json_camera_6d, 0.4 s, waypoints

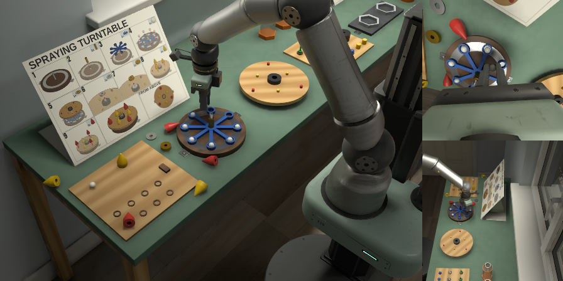R -18 -107 1422, -1 72 69, 27 -66 70, 15. Camera 978, 1 -72 -69
{"arm": {"position": [-0.018, -0.107, 1.422], "rotation": [-0.962, -0.192, 0.191, 0.271, -0.663, 0.698], "gripper": 0.015}}

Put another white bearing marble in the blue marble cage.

{"arm": {"position": [0.000, -0.103, 1.454], "rotation": [-0.962, -0.191, 0.193, 0.272, -0.665, 0.696], "gripper": 0.013}}
